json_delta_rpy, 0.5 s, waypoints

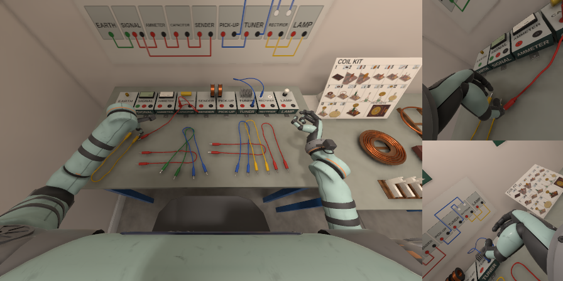R 432 -297 198, 77 64 -1, 64 -77 0, 11, tips 14 23 91, 14 57 91, 5 36 62. L 461 314 68, 0 0 -100, -81 -59 0, 11, tips 15 -23 90, 14 -56 92, 5 -36 62. Base. Head 0 55. Camera 105 0 577, 50 0 -86, 0 -100 0

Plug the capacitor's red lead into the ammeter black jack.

{"right": {"position": {"x": -0.2, "y": 0.2, "z": 0.2}, "thumb": {"thumb_x": 0.2, "thumb_y": 0.2, "thumb_z": -0.7}, "index": {"index_x": -0.3, "index_y": -0.3, "index_z": -0.1}, "middle": {"middle_x": 0.0, "middle_y": 0.1, "middle_z": 0.2}}, "left": {"position": {"x": -0.3, "y": 0.7, "z": -70.0}, "thumb": {"thumb_x": -0.1, "thumb_y": -0.1, "thumb_z": 0.1}, "index": {"index_x": 0.3, "index_y": -0.5, "index_z": 0.0}, "middle": {"middle_x": 0.0, "middle_y": -0.1, "middle_z": 0.2}}, "base": {"forward": 0.1, "left": 0.1, "turn_left": 0.0}, "head": {"pan": 0.0, "tilt": -0.1}}
